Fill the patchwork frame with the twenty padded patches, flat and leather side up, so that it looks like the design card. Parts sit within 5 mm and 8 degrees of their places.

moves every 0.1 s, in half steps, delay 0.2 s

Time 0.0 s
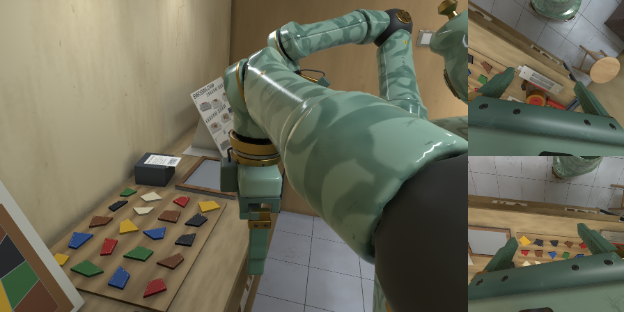C524 R531574437500600501506501400110e596509467 L510577346500600500508500400110e530524277

hold
B501498498
B502491494
B504482487
B507474480
B509466474
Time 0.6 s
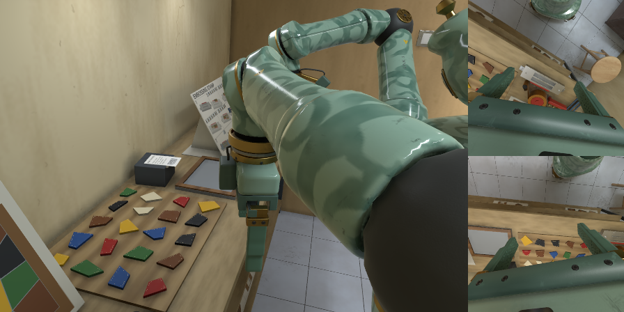C524 R531574439500600501505501400110e597509468 L509577348500600500506500400110e529524279

R499500502 L499500502 B510457469
B512450464
B513444459
B514440455
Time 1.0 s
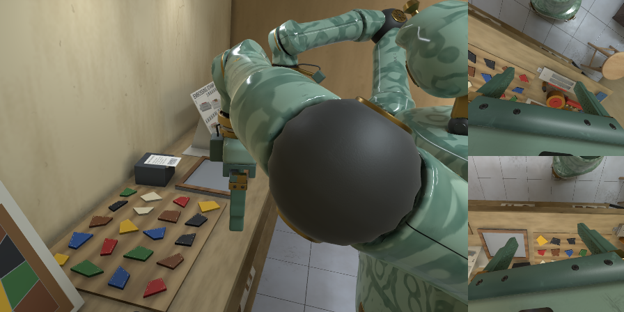C524 R534574461500600501497501400110e601509483 L505577372500600500499500400110e520524299

B514436452
B515434451
B515433451
B515434452
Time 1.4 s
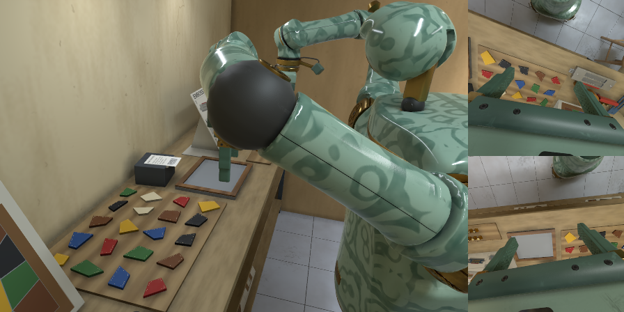C524 R542574496500600501484501401110e611509507 L501577412500600500485500401110e507524335

B514436453
B514438455
B513444458
B512448462
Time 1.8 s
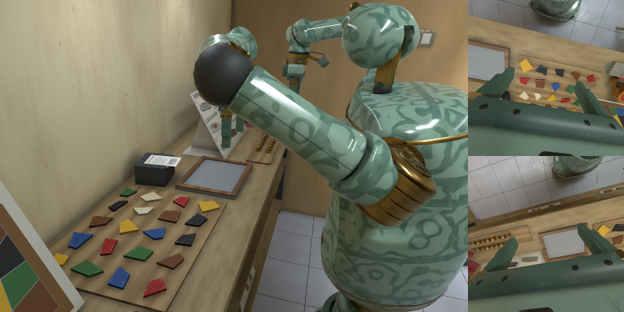C524 R556574532500600500470500405110e626509533 L504577454500600499472499404110e499524378

B511456467
B509463473
B507471478
B505480485
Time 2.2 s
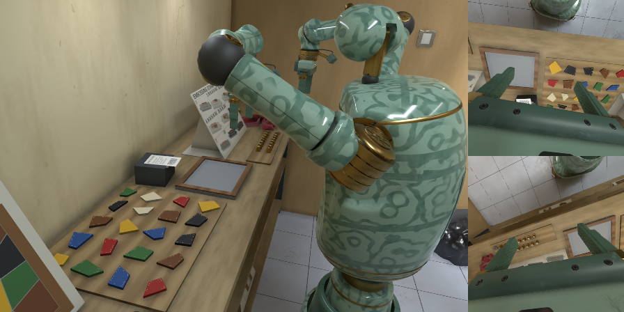C524 R569574558500600500460500408110e640509552 L510577485500600499462499408110e497524412

B503489492
hold
hold
hold
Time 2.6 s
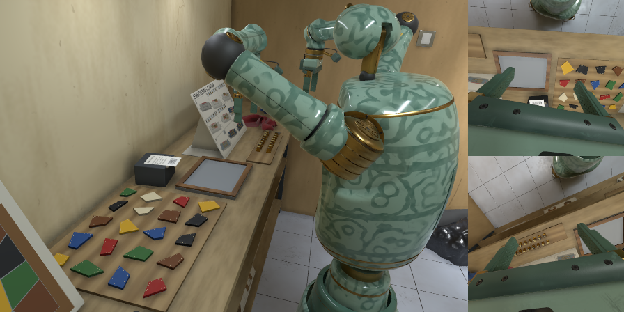C524 R575574566500600500457500410110e647509560 L513577496500600499458499409110e497524426

hold
hold
L487516495500502500500
L472536489500504500500
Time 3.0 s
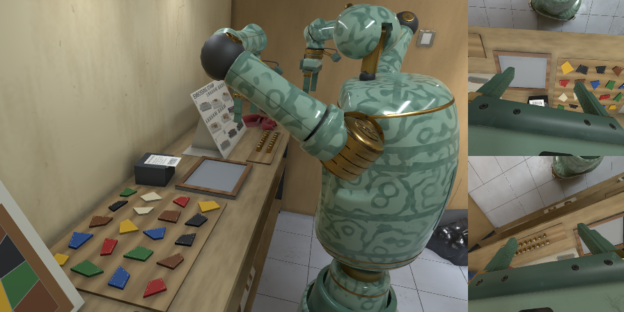C524 R575574566500600500457500410110e647509560 L512577496500600500458500409110e497524426

L454562484500506500500
L441578479500508500500
L429594476500510500500
L425600475502512501500
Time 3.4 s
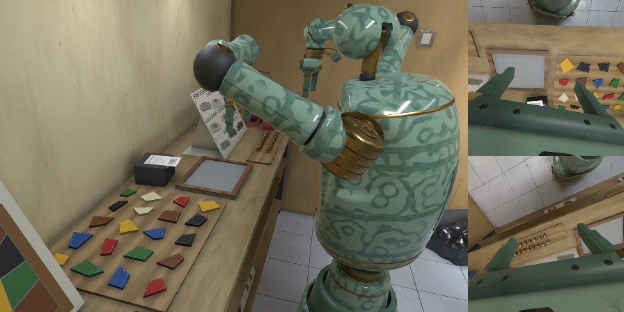C524 R575574566500600500457500410110e647509560 L505586494500600499455499411110e493530424

L423604474502512501500
L423602474499512502460
L421602473499512502460e484588475
L423602474501512503460
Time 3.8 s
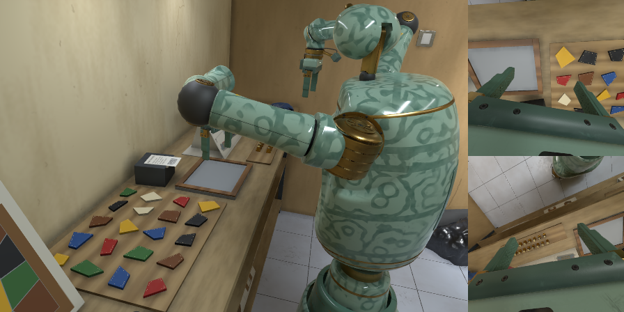C524 R575574566500600500457500410110e647509560 L490608488501600500448500415110e486546418

L426598476502510501484
L434586478502508501500
L448566483501506503500
L461548488501506503500
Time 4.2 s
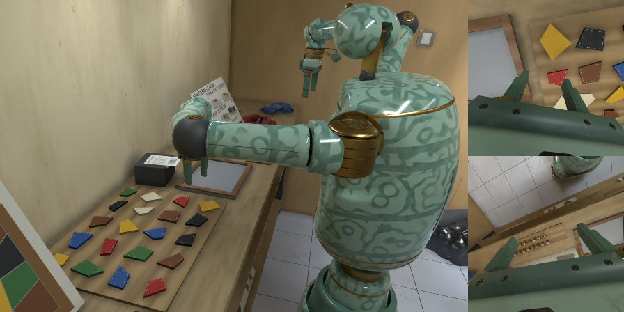C524 R575574566500600500457500410110e647509560 L474628483501600499441500419061e484564413

L476528494
L488514498
L496504498
L500500500
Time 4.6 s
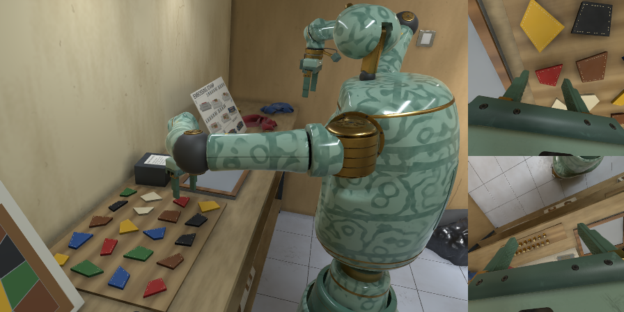C524 R575574566500600500457500410110e647509560 L467638481500600499438500421061e484572412

hold
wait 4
L502498501
hold
L500498500
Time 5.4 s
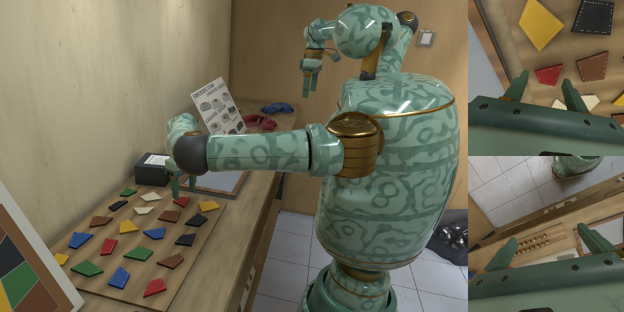C524 R575574566500600500457500410110e647509560 L467638481500600500439499421061e484572412

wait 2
L501502498
L501506498
L501514498
L498518499
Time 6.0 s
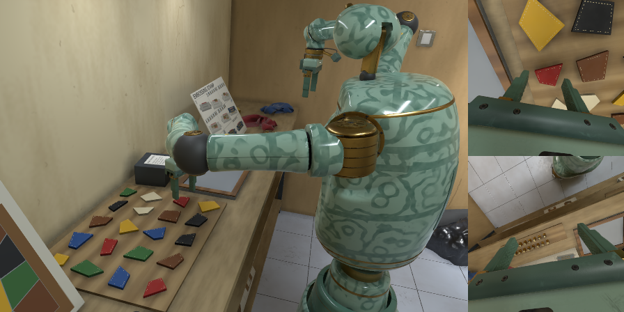C524 R575574566500600500457500410110e647509560 L467638481500600500438499421061e484572412

L500520500
L501518498
L501514498
L500508500
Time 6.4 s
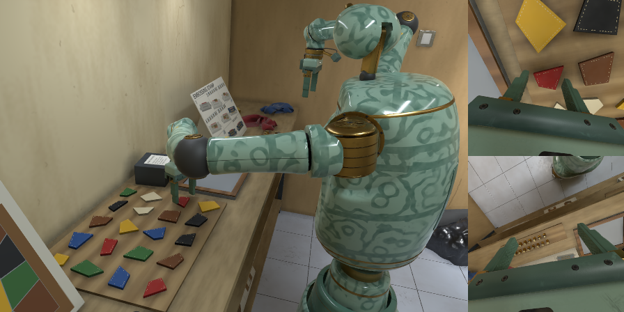C524 R575574566500600500457500410110e647509560 L467642481500600500438500421061e484574412

L500504500
L501502498500500500495
hold
L502500501500500500495
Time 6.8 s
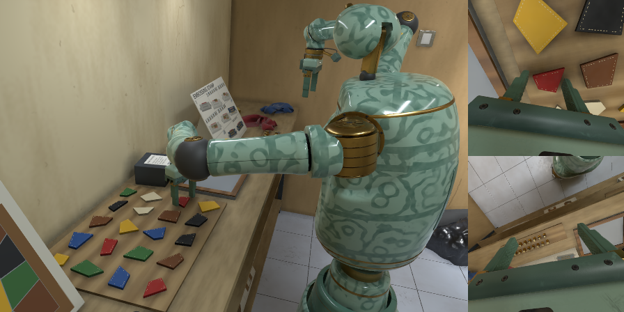C524 R575574566500600500457500410110e647509560 L466644481500600499438499421061e485575413

L500500500
L500500500500500500495
hold
hold
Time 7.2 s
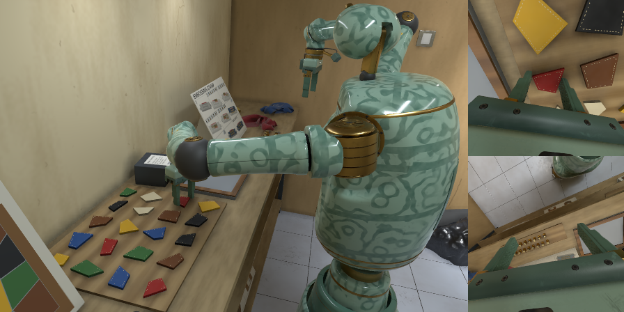C524 R575574566500600500457500410110e647509560 L466644481500600499438499421050e485576413

L503498499500500500495
hold
hold
hold
L500488500
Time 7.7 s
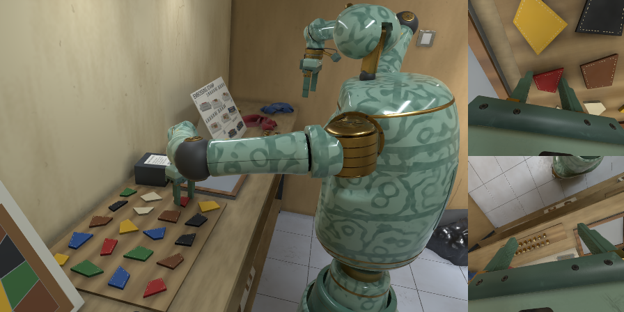C524 R575574566500600500457500410110e647509560 L467644481500600499438499421047e485576413

L501478503
L501468519499494502500
L503464540499486502500
L507468567500476500500
L509474589500468500500
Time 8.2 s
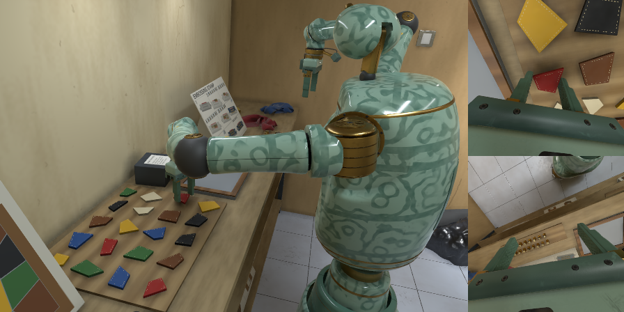C524 R575574566500600500457501410110e647509560 L467640482499600499440499420048e484573414

L511490597500464500500
L511504594502466501500
L508516577502472501500
L505518557501480503500
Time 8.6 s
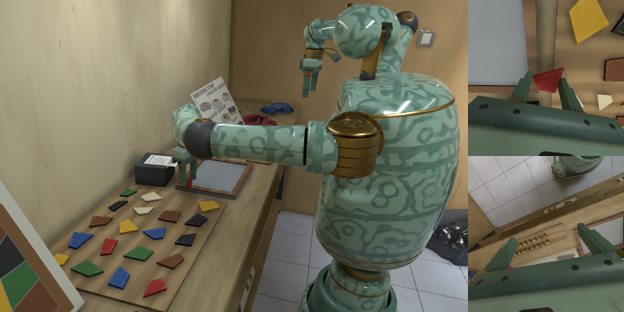C524 R575574566500600500457501410110e646509560 L468635499500600498458499409047e488570431

L504518534501488503500
L501514519502492501500
hold
hold
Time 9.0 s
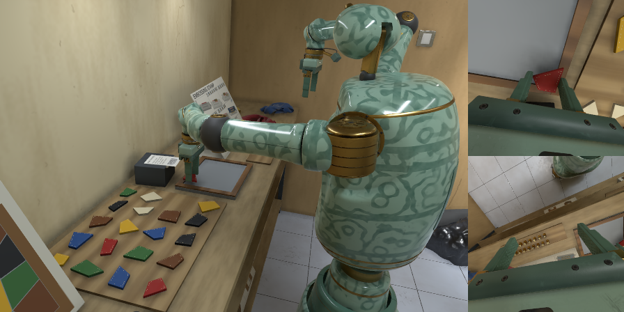C524 R575574566500600500457501410110e646509560 L469639511500600498472498404047e495573446

hold
hold
L502500501
L502502501
L500504500
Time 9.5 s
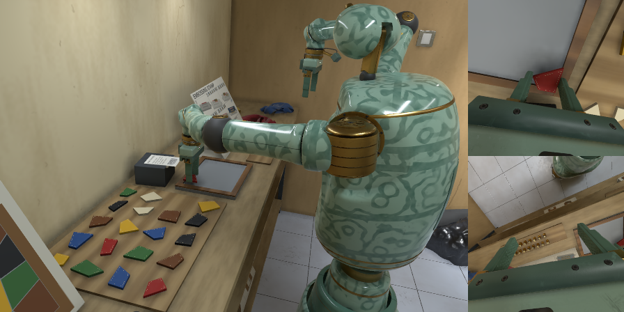C524 R575574566500600500457500410110e647509560 L469640512500600499474499403047e496573447

L498508499
L500510500
L501510498
L501506498
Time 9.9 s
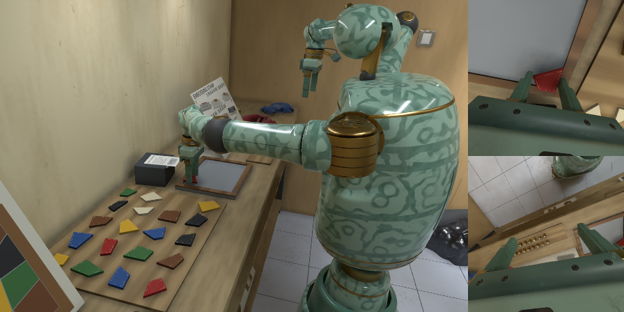C524 R575574566500600500457500410110e647509560 L469641512500600499474499403047e497574447

L501502498500502500510
L500500500500502500508
L500498500
hold
